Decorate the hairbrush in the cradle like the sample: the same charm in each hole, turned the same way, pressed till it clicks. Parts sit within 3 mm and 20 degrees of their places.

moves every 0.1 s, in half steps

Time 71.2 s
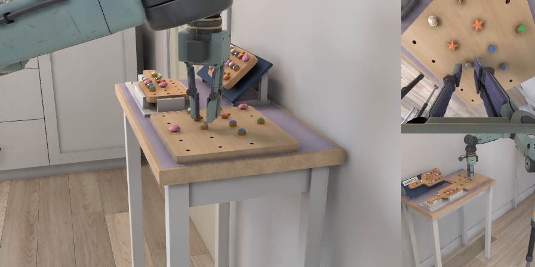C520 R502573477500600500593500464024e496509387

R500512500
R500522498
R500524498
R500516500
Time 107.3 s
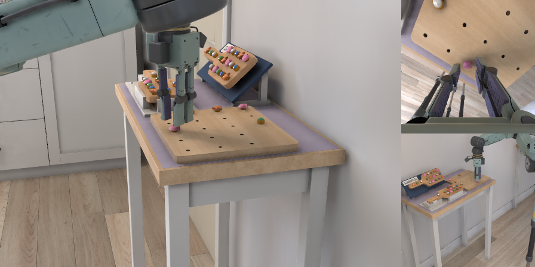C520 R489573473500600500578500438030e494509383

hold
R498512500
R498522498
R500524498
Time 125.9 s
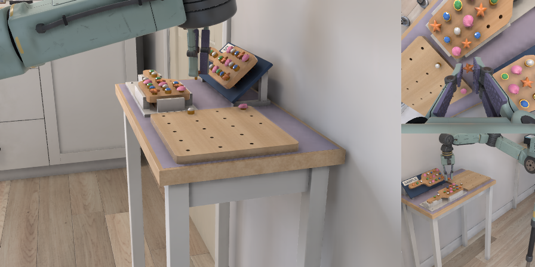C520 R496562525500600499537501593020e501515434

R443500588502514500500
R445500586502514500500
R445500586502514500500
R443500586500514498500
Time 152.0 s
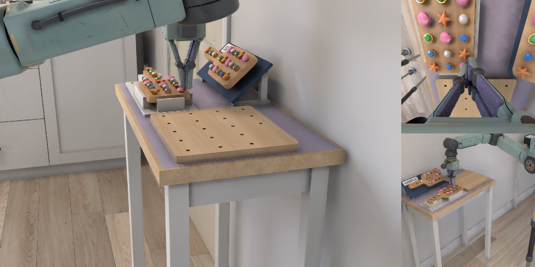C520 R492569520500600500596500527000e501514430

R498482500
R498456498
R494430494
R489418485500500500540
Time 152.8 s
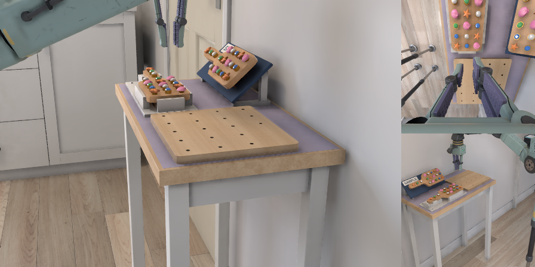C520 R485544511501600500596499527018e497501423

R469466457498500502540
R480482472500500502540
R491494487500500500534
hold
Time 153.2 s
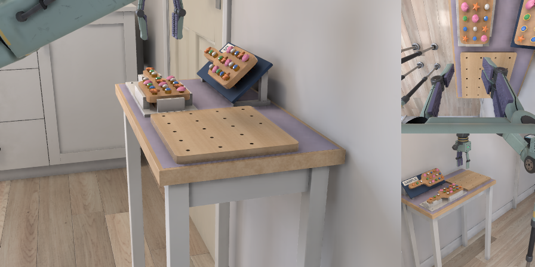C520 R481539504501600500596499527059e497498418

R498500500
hold
hold
hold
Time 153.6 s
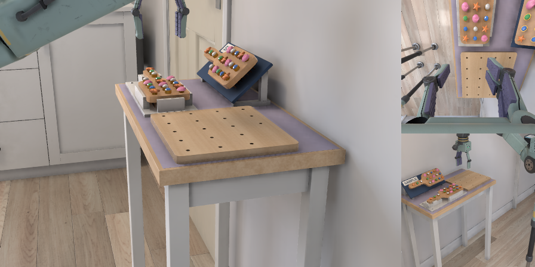C520 R480539504500600500596500527070e497498418

hold
hold
hold
hold
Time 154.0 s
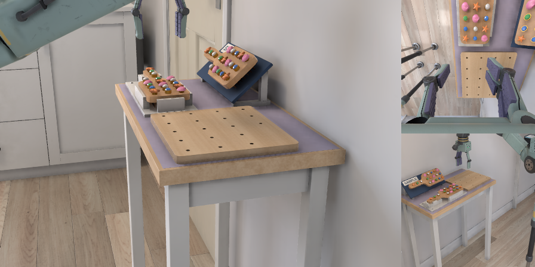C520 R480539504500600500596500527070e497498418

hold
hold
hold
hold
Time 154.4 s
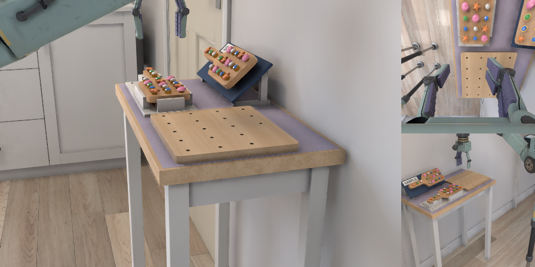C520 R480539504500600500596500527070e497498418

done
